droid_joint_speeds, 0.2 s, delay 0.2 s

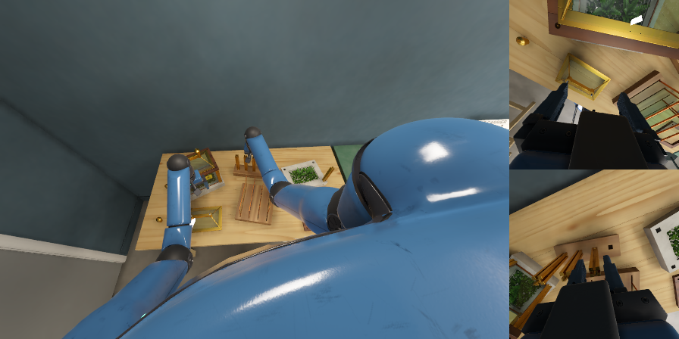R joints 7 25 70 -4 -87 27, 611 -301 166, 12 -9 -99, -57 -83 1, 35. L joints -20 21 86 0 -107 20, 532 50 218, 0 0 -100, 0 -100 0, 94. Torso joints 845. Base. Camera 92 -32 957, 48 -25 -84, -46 -89 0

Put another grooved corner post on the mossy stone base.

[0.00, 0.03, -0.23, 0.00, 0.20, 0.01, 0.63, 0.00, 0.00, 0.00, 0.00, 0.00, 0.00, 0.00, 0.000, 0.000, 0.000, 0.00]
